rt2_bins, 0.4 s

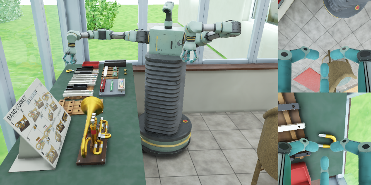R 299 -782 89, 7 -16 -98, -24 -96 14, 28, tips 0 -22 133, 19 10 133, -19 11 132. L 339 218 217, 0 0 -100, -98 -17 0, 26, tips 0 21 133, 18 -10 133, -18 -10 133. Base. Camera 1978 387 735, -86 -28 -43, -31 95 0

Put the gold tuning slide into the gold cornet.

0 117 99 102 124 131 150 204 128 128 128 128 128 128 128 128 128 128 128 128 128 128 128 210 128 128 128 128 128 128 128 128 128 128 128 128
